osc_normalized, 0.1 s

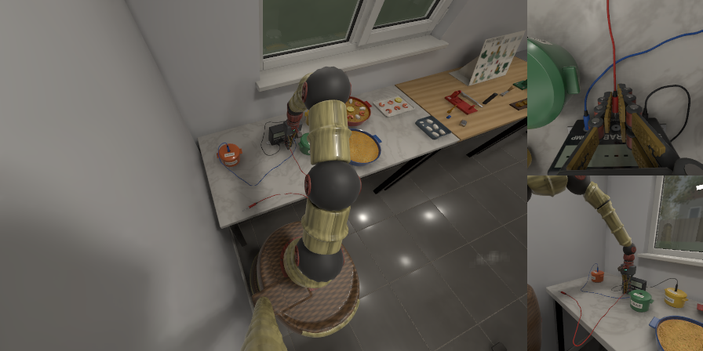R 627 -253 47, 1 -1 -100, 3 100 -1, 9. Camera 41 162 888, 46 -20 -86, -39 -92 0

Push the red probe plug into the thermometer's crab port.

[0.017, -0.002, 0.000, 0.000, 0.000, 0.000, 1.00]
